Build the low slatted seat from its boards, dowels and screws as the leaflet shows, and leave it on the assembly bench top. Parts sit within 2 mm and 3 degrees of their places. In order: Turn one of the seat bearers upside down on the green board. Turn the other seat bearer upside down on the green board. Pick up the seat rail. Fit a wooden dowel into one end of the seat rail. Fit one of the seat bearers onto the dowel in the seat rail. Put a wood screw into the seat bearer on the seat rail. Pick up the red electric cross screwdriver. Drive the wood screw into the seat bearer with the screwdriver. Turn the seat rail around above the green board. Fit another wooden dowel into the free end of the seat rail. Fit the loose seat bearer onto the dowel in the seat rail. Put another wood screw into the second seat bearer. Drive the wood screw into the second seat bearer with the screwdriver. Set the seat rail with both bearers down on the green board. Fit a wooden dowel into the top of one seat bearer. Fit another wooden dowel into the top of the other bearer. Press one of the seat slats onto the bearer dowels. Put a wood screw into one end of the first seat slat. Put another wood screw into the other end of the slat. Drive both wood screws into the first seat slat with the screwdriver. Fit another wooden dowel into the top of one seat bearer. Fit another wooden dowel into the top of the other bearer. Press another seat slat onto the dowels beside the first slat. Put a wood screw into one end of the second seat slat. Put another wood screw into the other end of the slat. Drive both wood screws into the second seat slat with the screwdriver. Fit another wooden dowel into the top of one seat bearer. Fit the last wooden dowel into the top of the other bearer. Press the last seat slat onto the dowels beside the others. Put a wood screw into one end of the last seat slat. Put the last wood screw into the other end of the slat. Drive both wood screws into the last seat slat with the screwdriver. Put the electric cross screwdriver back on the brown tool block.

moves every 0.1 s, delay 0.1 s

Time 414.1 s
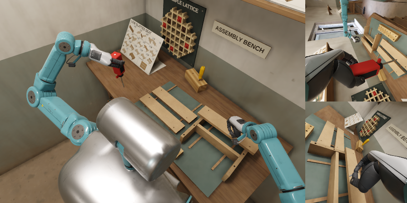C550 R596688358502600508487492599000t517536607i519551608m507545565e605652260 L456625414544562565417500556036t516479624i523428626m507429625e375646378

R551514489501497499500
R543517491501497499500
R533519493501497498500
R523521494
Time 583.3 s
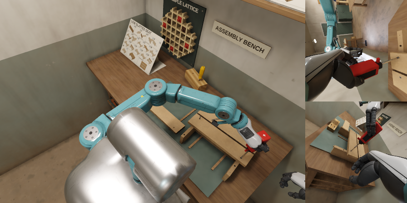C550 R631687294500600501471499596017t515531624i524563625m506563625e603652214 L608665335573564523472498596036t513479624i523428626m506429625e503636376

L500513501
hold
L500513501
hold
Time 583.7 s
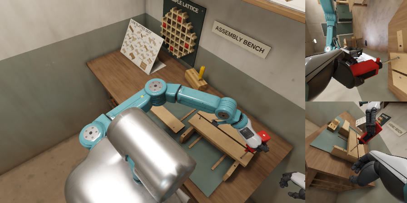C550 R631687294500600501471499596017t515531624i524563625m506563625e603652214 L608665335573564523472498596036t513479624i523428626m506429625e503636376

hold
L500513501
hold
L500513501
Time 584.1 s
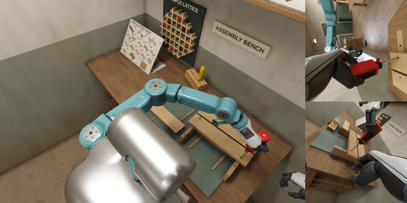C550 R631687294500600501471499596017t515531624i524563625m506563625e603652214 L608665335573564523472498596036t513479624i523428626m506429625e503636376

L500514501
hold
hold
hold
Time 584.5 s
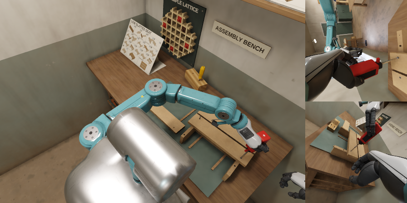C550 R631687294500600501471499596017t515531624i524563625m506563625e603652214 L608665335574564523472498596036t513479624i523428626m506429625e503637376

hold
hold
hold
hold
